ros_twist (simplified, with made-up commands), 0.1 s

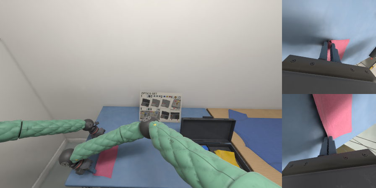R 439 327 22, -2 -50 -86, -4 -86 50, 2. L 670 320 22, -1 -50 -86, -3 -86 50, 10. Base. Camera 153 12 837, 83 2 -55, 2 -100 1

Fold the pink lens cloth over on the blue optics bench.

right_twist: {linear: {x: 0.000, y: 0.009, z: 0.007}, angular: {x: 0.00, y: 0.00, z: 0.00}}
right_gripper: {position: 0.020}
left_twist: {linear: {x: 0.002, y: 0.004, z: 0.008}, angular: {x: 0.00, y: 0.00, z: 0.00}}
left_gripper: {position: 0.020}
cmd_vel: {linear: {x: 0.000, y: 0.000}, angular: {z: 0.00}}
